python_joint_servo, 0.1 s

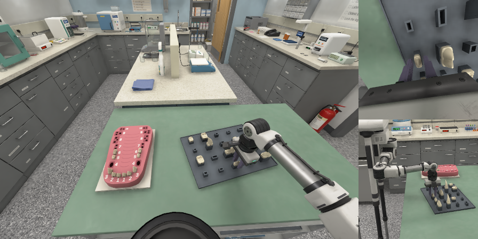R joints 100 85 -91 117 85 -91 -86, 568 -293 44, 1 -1 -100, 98 21 1, 28. Torso joints 670. Base. Head -3 42. Camera 253 -5 608, 74 -5 -67, -6 -100 0
arm.servo_j([1.750, 1.491, -1.583, 2.037, 1.486, -1.591, -1.494])
arm.gripper.move(0.028)
torso.move(0.670)
base.move(0.000, 0.000, 0.000)
head.move(-0.061, 0.733)

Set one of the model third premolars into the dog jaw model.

arm.servo_j([1.750, 1.492, -1.580, 2.039, 1.488, -1.593, -1.493])
arm.gripper.move(0.000)
head.move(-0.060, 0.733)
